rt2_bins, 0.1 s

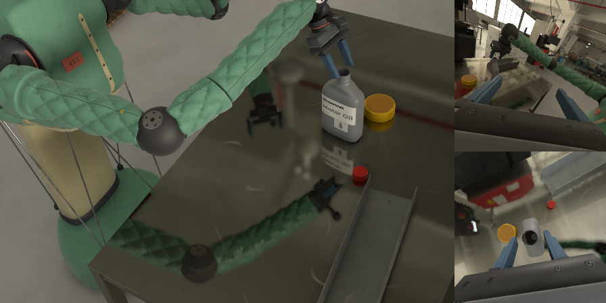R 880 233 1097, 46 -8 -88, -17 -99 0, 53. L 476 451 1237, 54 -83 -13, -82 -55 17, 110. Camera 1382 -904 2141, -43 53 -73, 84 53 -12

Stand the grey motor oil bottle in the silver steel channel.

0 129 128 123 128 128 128 143 128 128 128 128 128 128 0
